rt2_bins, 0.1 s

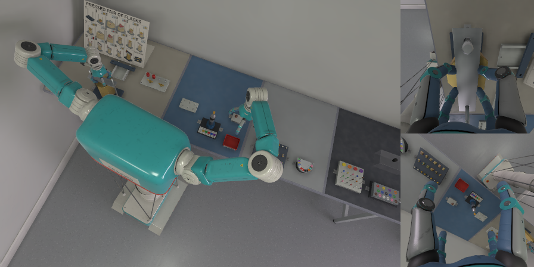R 338 -363 1281, 0 0 -100, 0 100 0, 126, tips 0 -73 123, 72 0 123, 0 72 123, -72 0 123. L 301 451 1008, 0 -1 -100, 60 80 -1, 50, tips 0 32 122, 32 0 123, 0 -32 123, -32 0 123. Base. Camera -293 -350 2419, 38 10 -92, 47 -88 10

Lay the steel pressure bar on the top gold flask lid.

0 128 128 128 128 128 128 0 128 128 128 128 128 128 128 128 128 128 128 128 128 129 127 128 128 128 181 128 144 135 151 130 139 129 104 140 104 130 140 128 128 128
